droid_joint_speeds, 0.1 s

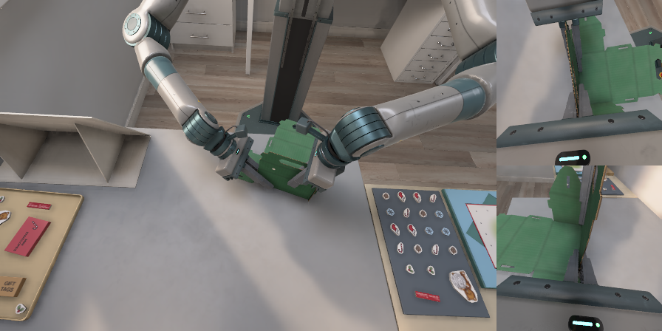R joints 48 32 -68 84 -88 45 -51, 642 -17 22, 12 76 -64, 99 -15 0, 6. L joints 69 24 -81 83 81 -77 -42, 651 46 81, -4 -26 -97, -99 15 0, 1. Torso joints 768. Base. Camera 947 -45 644, -49 -6 -87, -20 98 4

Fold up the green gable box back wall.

[0.00, 0.00, 0.00, 0.00, 0.00, 0.00, 0.00, 0.83, 0.00, -0.01, 0.00, -0.02, 0.00, 0.00, -0.01, 1.00, 0.000, 0.000, 0.000, 0.00]
